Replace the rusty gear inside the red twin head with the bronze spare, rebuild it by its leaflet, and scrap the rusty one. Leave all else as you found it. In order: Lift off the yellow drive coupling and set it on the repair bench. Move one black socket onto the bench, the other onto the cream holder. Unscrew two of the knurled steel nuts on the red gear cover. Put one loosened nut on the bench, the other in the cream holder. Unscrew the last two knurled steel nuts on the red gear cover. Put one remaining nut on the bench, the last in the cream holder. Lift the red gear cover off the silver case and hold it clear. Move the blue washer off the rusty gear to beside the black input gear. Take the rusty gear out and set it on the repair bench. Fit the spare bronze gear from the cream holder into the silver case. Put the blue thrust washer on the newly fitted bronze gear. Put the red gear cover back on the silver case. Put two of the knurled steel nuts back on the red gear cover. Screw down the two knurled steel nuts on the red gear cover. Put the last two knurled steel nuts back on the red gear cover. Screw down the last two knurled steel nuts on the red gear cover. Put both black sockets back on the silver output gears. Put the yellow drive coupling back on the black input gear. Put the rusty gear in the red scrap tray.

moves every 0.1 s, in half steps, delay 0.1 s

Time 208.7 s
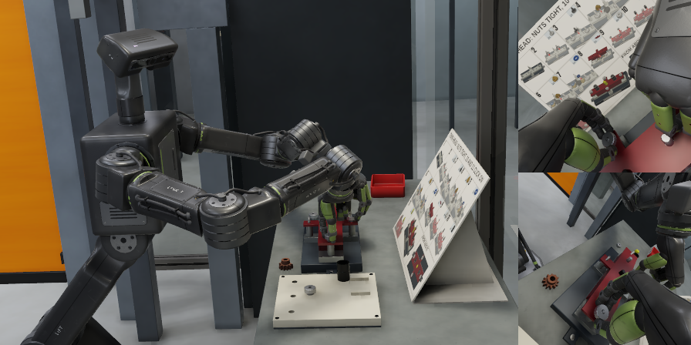C516 R535657640500600500499500600015t512531624i525561625m506563625r490540561l479540555e481619574 L551655670501600500405501532016t516469624i524437626m506438625r490460561l479460554e508632747

R500498500502594501500t507520494i497492497m500490496r500501497l500501498 L498500503500594500500t500481494i498513496m500508497l500500498
R500496500500590500500t510519494l500501498 L498500503500592500500r500499498
R500498500500588500500 L499500502500588500500r500499498l500499499e502488504
R496498502500586500500t512518494i497489496r500501498l500501498e497504498 L499500502500584500500t499482494l500499499
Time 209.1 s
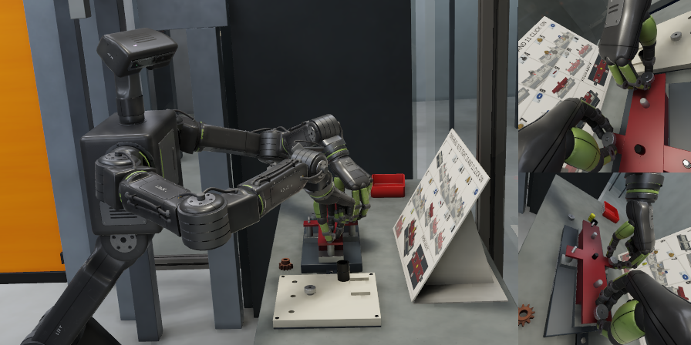C516 R535657640499600500563500578014t508533623i524562626m506562625r490541558l478540553e472615565 L552654670501600500449501586016t517468624i524437626m506439625r490459558l479460552e506632755

R493498503500586500500t514519494e509518508 L498500503500584500500
R492498505499592502500 L498500503502592501500r499499499l500499499
R494498506499598502500t515518494i498487496r500501499l500501499 L498500503502600501500
R494498506499590502500 L498500503502590501500e517462420
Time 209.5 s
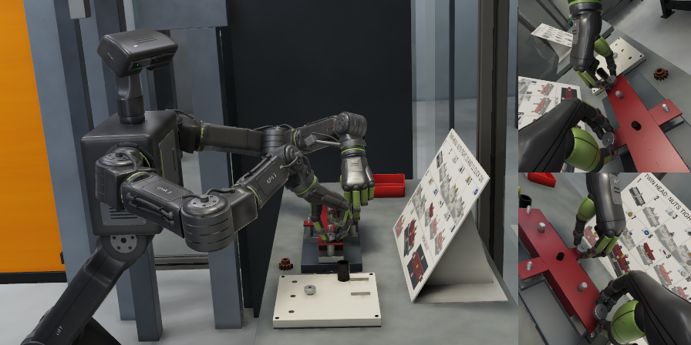C516 R535657640500600501598500522012t509534623i524563626m506559624r490542557l478541551e473616566 L552654670501600500513500599015t518469624i524437626m506439625r490458556l478459551e509628749

R493498510499574502500t516517494i498486495m500497498 L496500502500574500500t496481493m500506497r500499499
R495498511499544502500 L495498504500546500500
R496498514499516502500t508516495i497488496m500497499
Lt493481493i499513495m501504498
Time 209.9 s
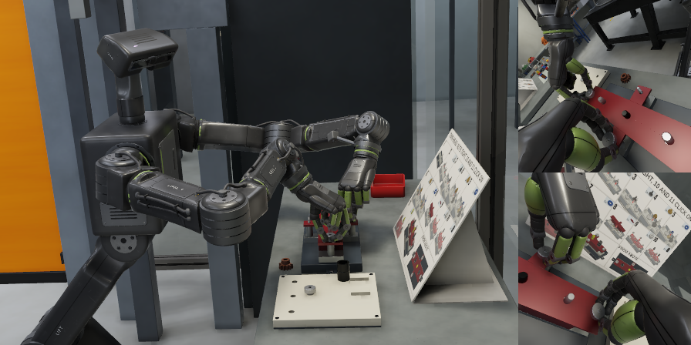C516 R535657639500600501597500477007t508537622i525562625m506555622r490543556l478542551e481617574 L552654669501600499555500584015t519469624i523437626m505440624r490457556l478458551e511622735

hold
R498498503500500500500
hold
Lt493481493i498512496m500506498
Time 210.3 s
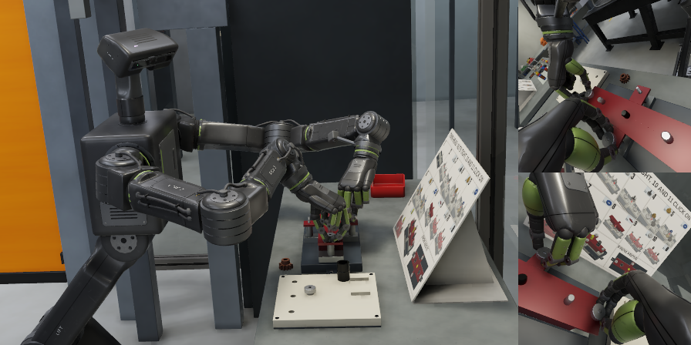C516 R535657639501600501597499476004t507538622i523562625m506554622r490543556l478542551e481617574 L552654669501600499555500584016t518469624i524437626m506439624r490457556l478458551e511622734

hold
R498498503500500500500
hold
hold
hold
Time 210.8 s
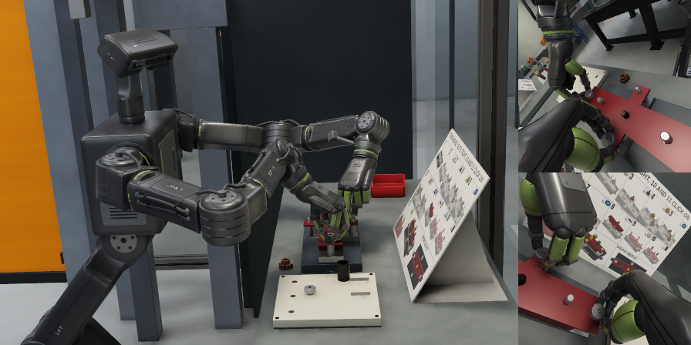C516 R535657639502600502597499476004t507539622i523562625m506553622r490543556l478542551e480617573 L552654670501600499555500584015t516469624i525438626m506438625r490457556l478458551e511622735

hold
R498498503500500500500
hold
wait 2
Rt509512496i499489497m500499500 Lt498488496i498507498m500505498
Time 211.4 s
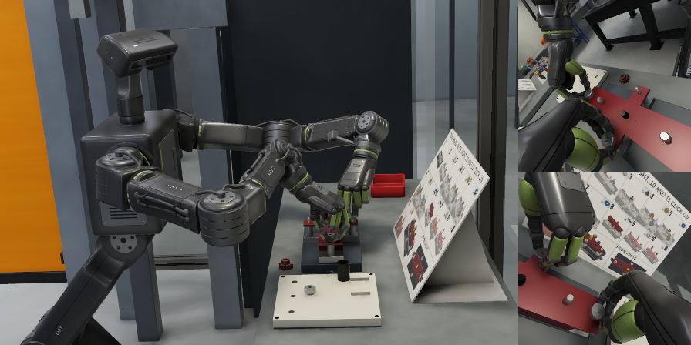C516 R535657638502600502597498476004t507539622i523562625m506553622r490543556l478542551e480617573 L551654670501600499555500584015t514468624i525438625m506438625r490457556l478458551e511622734

Rt509504499i499495499m500505502r500499502l501498502 Lt500497500i500502500m500502500
Rt508491502i500504500m500513503r500499503l501498506 Lt501502500i500498500m500499500
Rt508485502i500509500m500517503r500499506l501497506 Lt501503500i500496500m500497500
Rt508485502i500509500r500499505l500499506 Lt500506500i500492500m500493500r500500501l500500501
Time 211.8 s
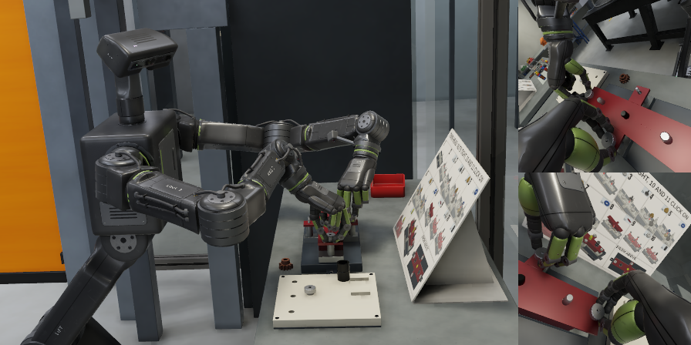C516 R535657638502600502597498476019t511531623i524565625m506565625r490541560l479540555e480617573 L552654670501600499555500584020t515471624i525436626m506436625r490457556l478458551e511622734

Rt506488501i500506500 Lt500508500i499492500m500491500r500502504l500501504
Rt503492501r500500502 Lt500505500i499495500m500494500r500501504l500501503
Rr500500502l501500501 Lm500498500r500502506l501502505
R497498501499494502500t501497500 L497498501500494500500l500501503
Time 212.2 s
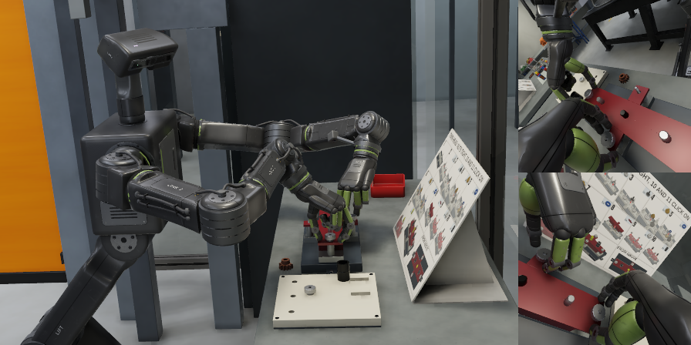C516 R535657639502600502597499476036t517520625i524571625m506571625r490541563l478539559e480617573 L552655670501600499555500583034t515477624i524428626m506428625r490459560l478459554e511622734

R497498508495478504500t500499500r500500502 L497498501500474500500i500501500r500500504l500500503
R497496512496462502500t498503500 L498496503498448499500r500500502l500500502
R496494509500448500500t498504500r500499501 L498496503498426499500r500500502
R497494505500442500500 L496496502498420499500r500500502l501500501
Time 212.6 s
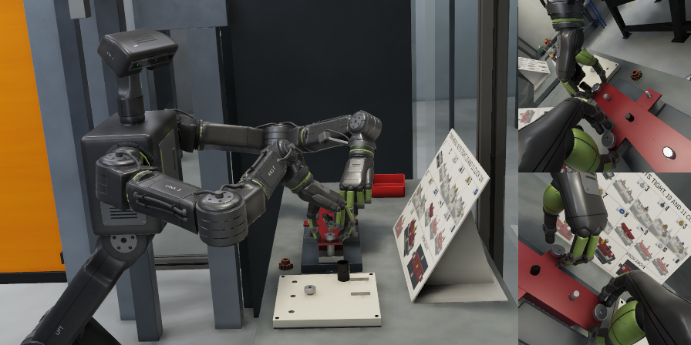C516 R535656640499600500600501497036t516520625i524571625m506571625r490541565l479539559e479617572 L552654670501600500530500595034t515478624i524429626m506429625r490459564l478460558e510625741

R497494501500448500500 L494494501497430501500l501500501
R498492499501460498500 L497490501497444501500r500500501e492500538
R500482500501480498500t500501500 L499476502500464500500l500501501
R498470499 L498460506500476500500
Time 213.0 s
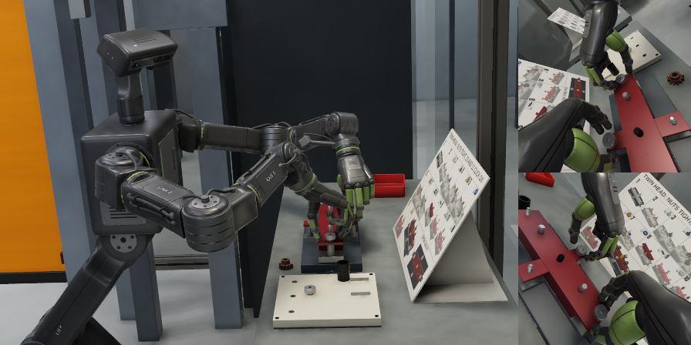C516 R535655640500600500595500531034t515522625i524571625m506571625r490540566l479539559e474617567 L552653670501600500482501598033t515478624i524429626m506429625r490459566l479460559e508628753

R496460495 L493454517500478500500
R491456485500502500500 L484460535500474500500
R484466466e475478479 L476476563500470500500
R476478449500504500500 L467492586499468502500
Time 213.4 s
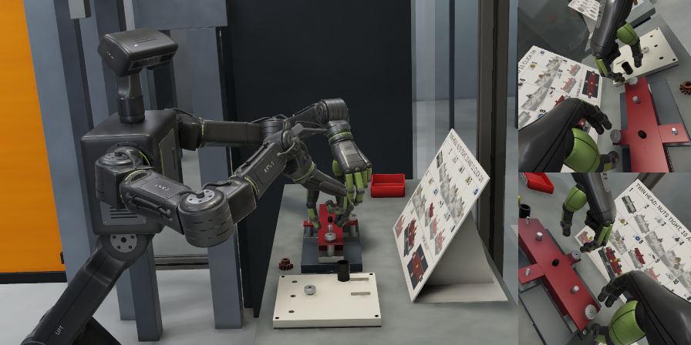C516 R534647637500600501595500531033t515523625i524571625m506571625r490540566l479539559e472614565 L550644675501600500464500593033t515478624i524429626m506429625r490460566l478461560e507624758

R473490439 L465498594499466502500e458504590
R472494434497502501500 L465496594500464500500e452496588
R472498434497502501500 L466500592500466500500e448492583
R473500432 L468500593502466501500e445494576
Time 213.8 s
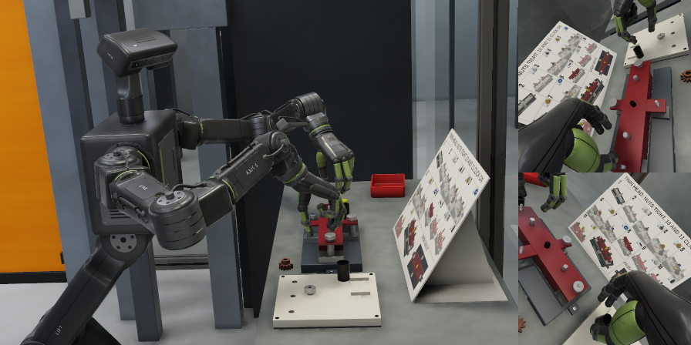C516 R528645624500600500596500529033t515523625i524571625m506571625r490540566l479539559e461611557 L542644696502600499441501580033t515478624i524429626m506429625r490460566l478461560e499624777

R472498434500502500500 L466498592501466503500
R472500434500504500500 L466500592501466503500
R472506436 L468506589502466501500
R477516444499502502500 L470518578502466501500
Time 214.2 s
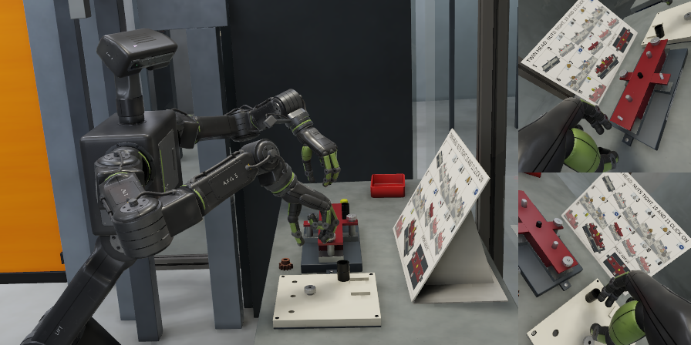C516 R522646609500600500596500527033t515523625i524571625m506571625r490540566l479539559e446611551 L535645716501600500422501562033t515478624i524429626m506429625r490460566l478461560e485623794

R485528461 L478544555500472500500
R492534480 L489560531500478500500
R495530492500502500500 L496552514502486501500
R499520497 L498534503500492500500
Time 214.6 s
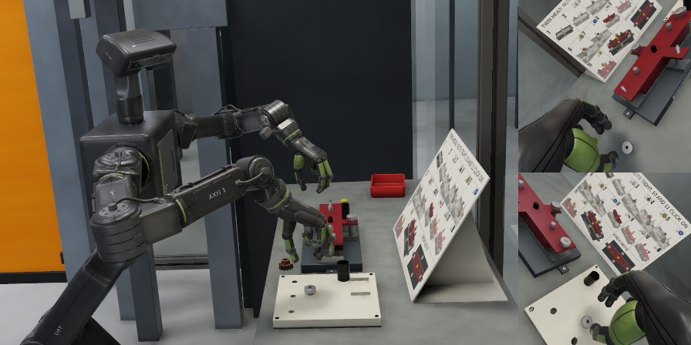C516 R519652601499600500597501526033t515523625i524571625m506571625r490540566l479539559e437612548 L532655727500600500411500545033t515478624i524429626m506429625r490460566l478461560e473623803

L498516499
R497500501 L497502501500500500500
L497498501
hold
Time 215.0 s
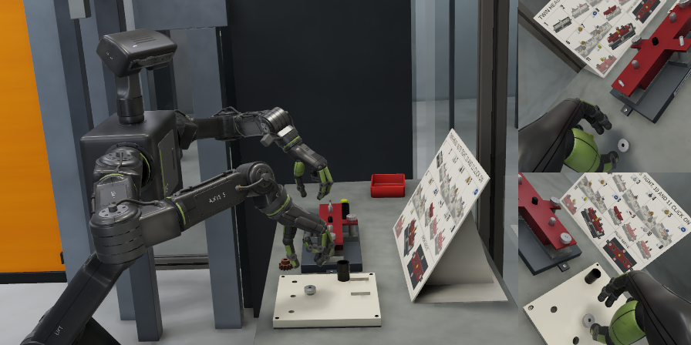C516 R519654601499600500597501525033t515523625i524571625m506571625r490540566l479539559e436613548 L532658727500600500410500543033t515478624i524429626m506429625r490460566l478461560e472625803

R500504500 L498504499
R499522497 L497522501
R500540493 L497538501
R501550491 L496548499
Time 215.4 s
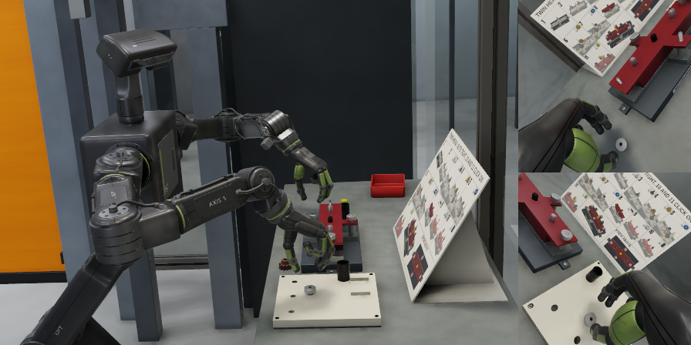C516 R520658601499600500597501525033t515523625i524571625m506571625r490540566l479539559e436613548 L532662727500600500410500543033t515478624i524429626m506429625r490460566l478461560e471625803

R501550491501500498500 L496548499
R499538494 L497536501499500502500
R498522499 L497522501
R497510501 L497508501
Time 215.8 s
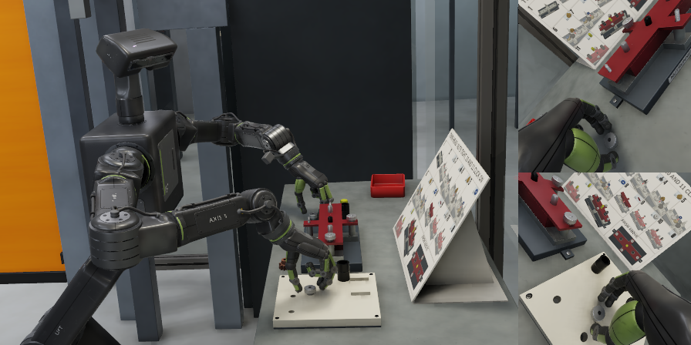C516 R520668599500600500597500526033t515523625i524571625m506571625r490540566l479539559e435615548 L531671727499600500410500543033t515478624i524429626m506429625r490460566l478461560e470628803

hold
hold
Rt500509500i500491500m500492500 Lt500492500i500506500m500508500
Rt500504500i500498500m500499500 Lt500488500m500512500
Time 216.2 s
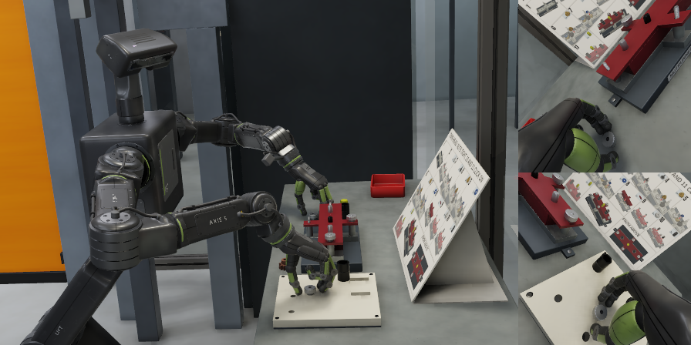C516 R520669599500600500597500525033t515523625i524571625m506570625r490540566l479539559e435616548 L531672727499600500410500543033t515477624i524430626m506429625r490460566l478461560e470629803

Ri500498500m500499500 Li500507500m500507500
Rt500505500i500494500m500495500 Lt500496500i500507500m500505500
Ri500494500m500495500 Lt501496498i499504499m500503498
Ri500494500m500495500 Lt502488496i499506498m500506497r500500497l501499498
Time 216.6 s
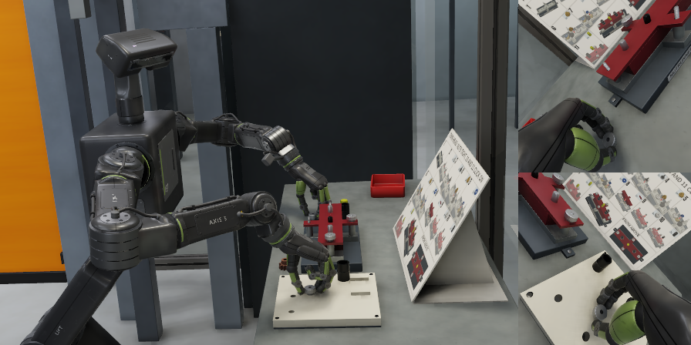C516 R520669599500600500597500525021t515529625i524565626m506565626r490540566l479539559e435616548 L531672727500600500410500543018t515470625i524437626m506437626r490460566l478461560e470629803

Rt500505498i499497499m500499499 Lt502486495i499505497m500506497
Rt501512496i499493498m500496498r500501498l500500499 Lt501485496i499507498m500507498r500500497l501499497
Rt502520493i498490496m500492496r500500497l500500497 Lr500500497
Rt502521493i498488496m500491496 Lt501487496m500507497r500500497l500500498
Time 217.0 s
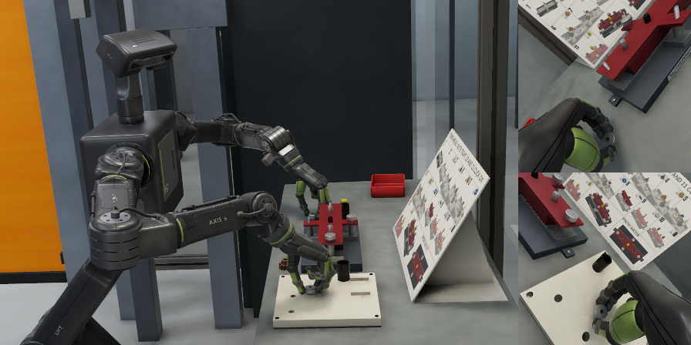C516 R520669599500600500597500525017t515531624i524564626m506563625r490540565l479539559e435616548 L531672727499600500410500543016t515469624i524436626m506438625r490460563l479460557e470629803

Rt502516495i498490497m500494498r500500497l501500497 Lr500500497l500500498
Rt501513496i498492497m500495498r500500497
Rl501501498 Lr500499497l500499498
Rr500500497l500500498
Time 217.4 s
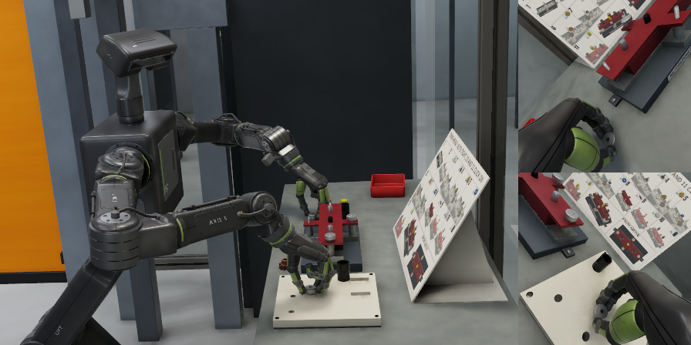C516 R520669599500600500597500525017t515531624i524563625m506562625r491540561l479539555e435616548 L531672727499600500410500543016t515469624i524437626m506438625r490460560l479460554e470629803

Rl500500498 Lr500499497l500499498
hold
Rr499501498l500501498
R499492502 L499494502r499499499l500499498
R499474502500496500500 L499486502501502498500
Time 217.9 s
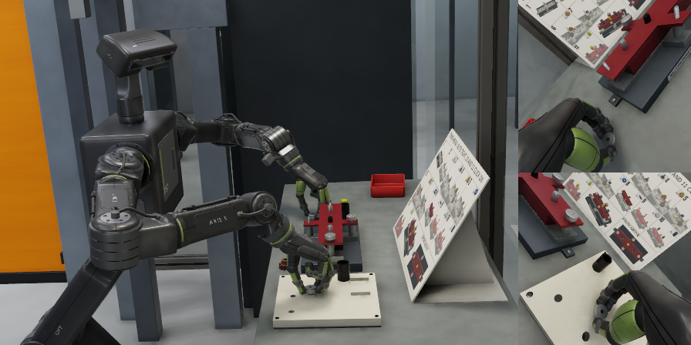C516 R520669599500600500597500525017t515531624i524563625m506562625r490540558l479540553e435616548 L531672727499600500410500543016t515469624i524437626m506438625r490459557l478459552e470629803

R497452501500494500500r500501499l500501499 L499476502501504498500
R498428499498492499500 L497466501500506500500
R499416509498488499500 L497456501500510500500
R501418532500486500500r500502499 L497448501500512500500
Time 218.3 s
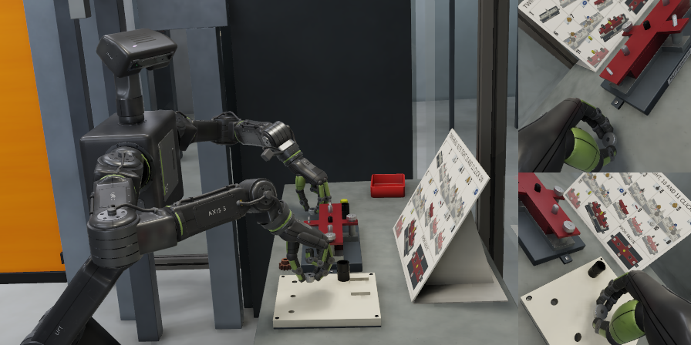C516 R520659599500600500596500529017t515531624i524563625m506562625r490541557l478541551e434614548 L531667727500600500411500546016t515469624i524437626m506438625r490458556l478458551e470627803

R501434558502484501500e545484508 L500442500500512500500e506478502
R503462583500484500500 L500438500500512500500e510474499
R506486597500486500500 L501436498500514500500
R505498601500488500500 L504440486499516502500
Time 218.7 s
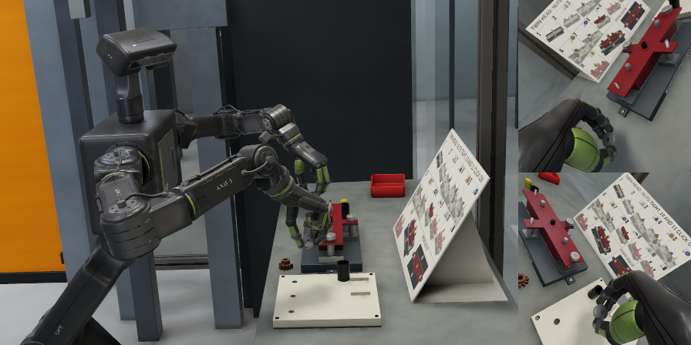C516 R521646611500600500592500540017t515531624i524563625m506562625r490543556l478541551e444611550 L531655727500600500416500554016t515469624i524437626m506438625r490458556l478458551e471623804

R505498601500488500500 L510448473500518500500
R504498600500488500500e581500541 L516468458500518500500
R504498600500488500500e577494543 L519484445500516500500
R504498600501486498500 L521494439500514500500
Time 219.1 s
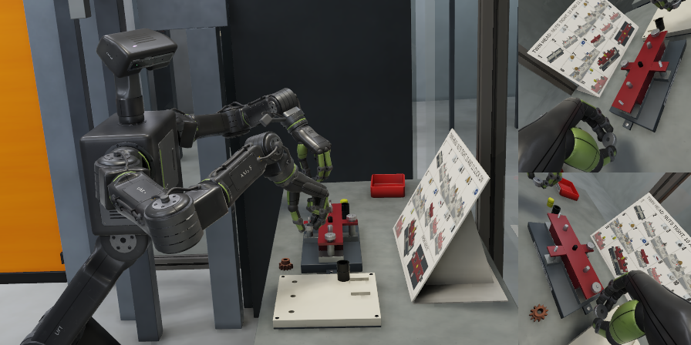C516 R522646633500600499587501549017t515531624i524563625m506562625r490543556l478541551e461612558 L534645721500600500423500564016t515469624i524437626m506438625r490458556l478458551e479621799

R504498600501486498500 L521496442501514498500
R504498600502488501500 L519500445501512498500
R506498597500488500500 L517500452498510499500
R503500590501488498500 L514506461498510499500
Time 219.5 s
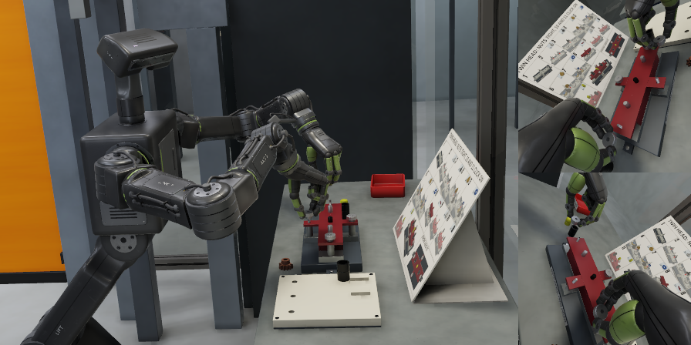C516 R524646655500600499582501557017t515531624i524563625m506562625r490543556l478541551e478612570 L539644708500600501431499572016t515469624i524437626m506438625r490458556l478458551e490623789

R502506578501490498500 L509512472498508499500
R500516548501492498500t502514496l500501500e525506535 L503514485500506500500
R499520521i499492498e509506515 L499512494
hold
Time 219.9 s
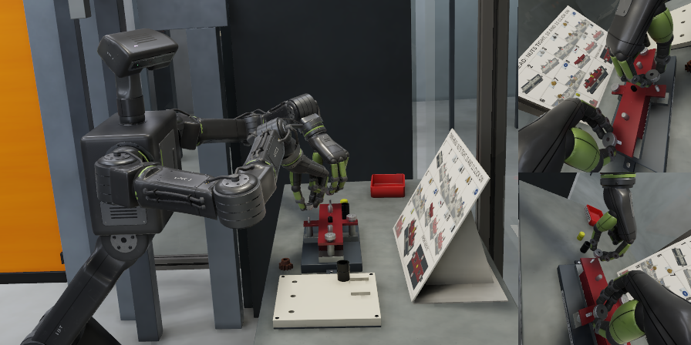C516 R525648671500600499577500563017t515531624i524563625m506562625r490543556l478542551e488613582 L541647702500600500435500576016t515469624i524437626m506438625r490458556l478458551e494625784

L497500498
R497500498
hold
hold
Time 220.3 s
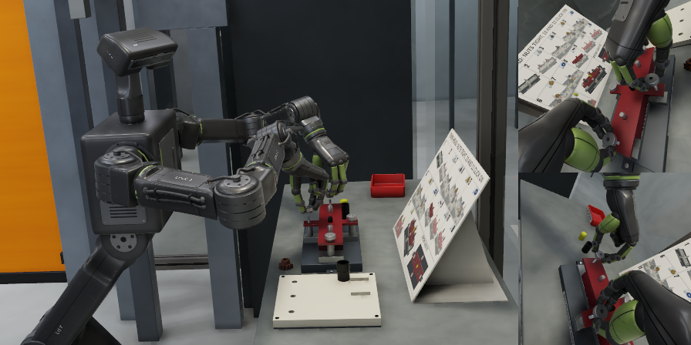C516 R525650672501600500577500564017t516531624i524564625m506562625r490543556l478542551e488613583 L541648702500600500436500576016t515469624i524437626m506438625r490458556l478458551e493625784

R498498499
L498496499
R498498496
hold
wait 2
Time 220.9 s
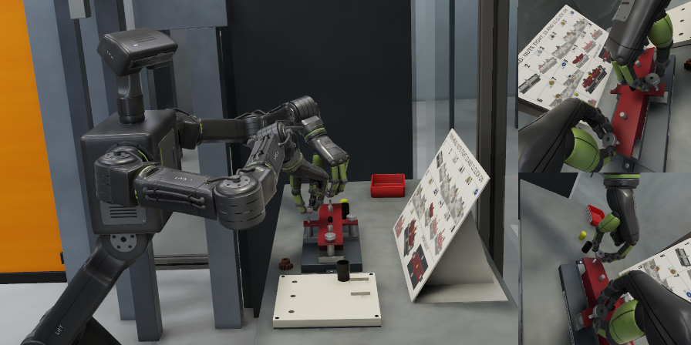C516 R525650672501600500577500564017t516531624i524564625m506562625r490543556l478542551e488613582 L541648702500600500435500576016t515469624i524437626m506438625r490458556l478458551e493625784

R498498499500498500500 L499498497
R498502499500496500500 L501500498500498500500
R498504499500490500500 L500502500500492500500
R498502499500484500500 L498502499498486499500
R498502499500478500500 L498504499499478497500
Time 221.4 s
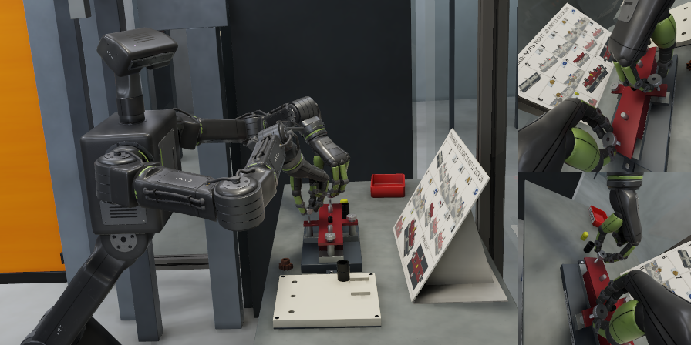C516 R525651672500600500574500567017t516531624i524564625m506562625r490543556l478542551e487614582 L542648702500600500433500575016t515469624i524437626m506438625r490458556l478458551e493625784

R498504499500472500500 L498504499501472498500
R498506499500466500500 L497504498500468500500
R498506499500464500500 L498504499500466500500
R498506499500466500500 L497506501500464500500
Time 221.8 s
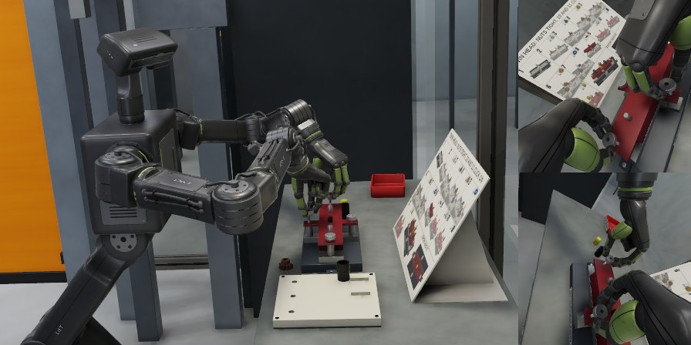C516 R525652672500600500559500581017t516531624i524564625m506562625r490543556l478542551e487615581 L542650702500600500420500560016t515469624i524437626m506438625r490458556l478458551e494626783

R498504499501466498500t501514496i499491498m499496499 L497506501500464500500t501486496i499508498m500506498r500499500
R498506499503466499500 L497508498500464500500t501484495i499509497m500507497
R498506499502466501500 L498508499501464498500t501486496i499507498m500506498
R498504499500466500500m500495498 L498504499501468498500e514496483
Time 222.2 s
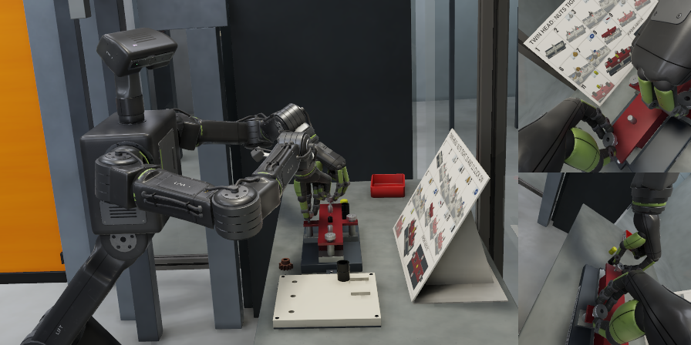C516 R525654672500600500536499593016t515532624i525564626m506563625r490543556l478542551e486618581 L542652702500600499407500536016t515469624i525437626m507438625r490457556l478458551e496627781

R497504501498470499500 L500504500500470500500t502485495i498507497m499507497
R497504501500476500500 L500502500500476500500t502483495i498508497m499508497
R498502499500484500500 L500502500502482501500t503480493i498509497m499509496
R498500499500490500500 L500502500502490501500
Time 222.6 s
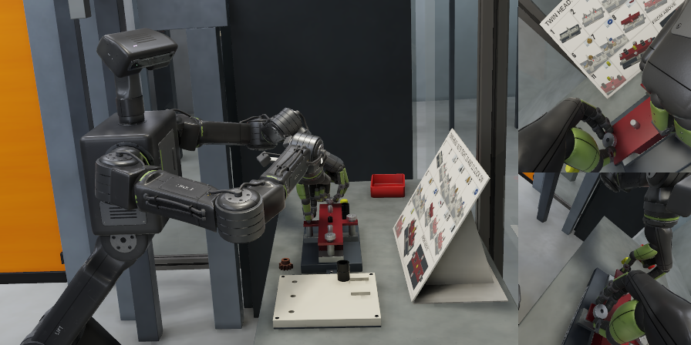C516 R525655672500600501514499599016t515532624i525563626m505563625r490543556l478542551e488620583 L542653702500600499401500514016t514470624i524438625m506439625r490457556l478458550e498627777

Lm500508497
Lm500507497
hold
hold
R498498499500518500500e495488490 L500496500500518500500
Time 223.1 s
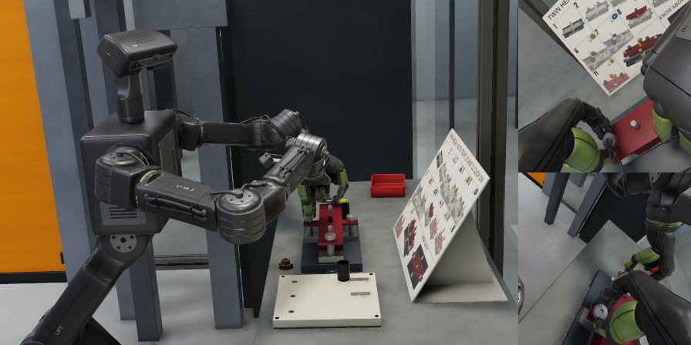C516 R525655672500600501509499600016t515532624i525563626m505563625r490543556l478542551e488621584 L541654702500600500400500509016t515470624i524438625m506439625r490457556l478458550e499627776

R498498499500544500500 L500498500500544500500
R498498499500566500500i498491497 L499498502500568500500
R498498499500578500500t503514496i498490497e493492488 L499498502500582500500
R497498501500586500500t503515495m500494498 L500498500500590500500
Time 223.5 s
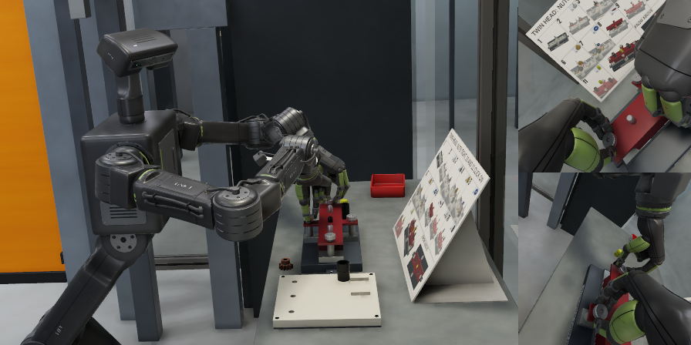C516 R525655672500600500538500592016t514532624i525563626m506563625r490543556l478542551e486618581 L541653702500600501407499538016t516469624i524438625m506439625r490457556l478458550e495627781

R497498501500592500500t503517494i497489496 L500500500499596502500
R497498501500594500500t503519494i497488496m500493498 L500500500497598501500
R498498499502596501500m500493497 L500500500497598501500
R498498499502598501500t504519494 L500500500500600500500t500481494i498510497
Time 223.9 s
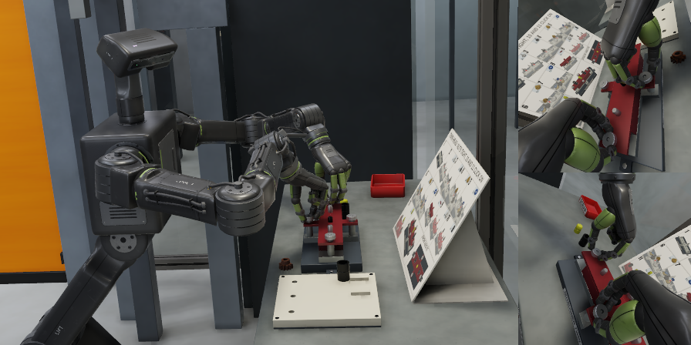C516 R525655672500600500588500548016t515532624i524563626m505562625r490543556l478542551e489617584 L542653702500600501453499588016t516469624i524437625m506439625r490457556l478458550e493627784

R497498501499598502500 L500500500500602500500
R497498501499600502500e538462592 L500500500499604502500
R499498502499600502500 L500500500499604502500
R499498502499594502500 L499500502499600502500
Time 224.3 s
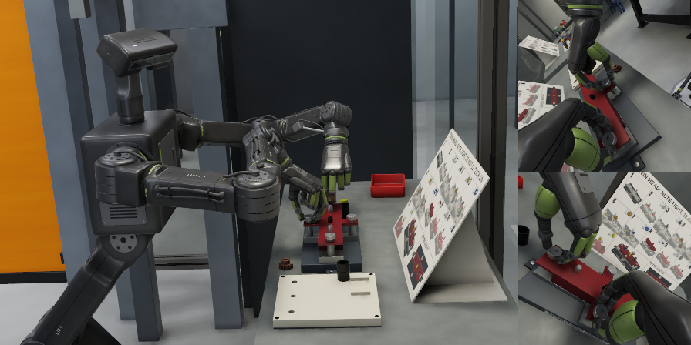C516 R525655672500600501597500476016t516531624i524563626m505562625r490543556l478542551e497614601 L542653701500600501526499596016t516468624i524436626m506438625r490457556l478458550e501627773

R497498501499580502500e508394568 L497498501500584500500e534476429
R498498499500560500500t502513496i499492498m500496499e499376552 L498498499500562500500t500488497i499508498m500506498e521466454
R498498499500534500500t501503500i500498500m500499500e496438528 L499498502500534500500t500497499i500502499m500502499
R498498499501504503500t500499500i500502500m500502500 L499500502500506500500t501501500i500498500m500499500e504482498
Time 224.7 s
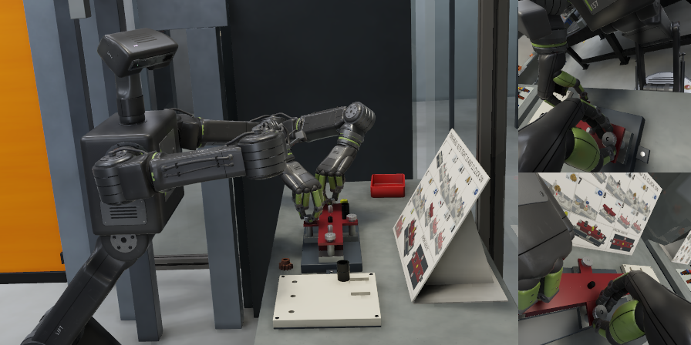C516 R525655672501600500567499426016t515531625i524563626m505561625r490543556l478542551e499598616 L542653701500600500577500563016t515468624i524436626m506438625r490457556l478458550e507622759

R498498499501474503500t501497500i499504500m500504500e495484482 L499500502500474500500t501504500i500496500m500497500e492488531
R498500499500446500500t501496500i499505500m500505500 L499500502500446500500t501504500i500496500m500497500
R498498499500422500500i500504500m500503500 L497498501499422497500
R497498498500410500500t500498500e479494422 L496498499499408497500
